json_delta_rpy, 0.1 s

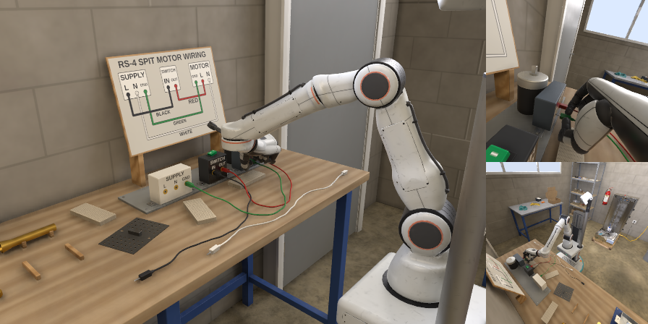R 681 -66 887, 41 -30 -86, -4 -95 31, 0, tips 25 52 155, 26 80 157, 9 64 88, -15 61 79, -31 60 72. Base. Camera -216 930 1407, 64 -68 -36, -73 -68 -1

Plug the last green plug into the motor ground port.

{"arm": {"position": {"x": 0.9, "y": 0.0, "z": -0.1}}}
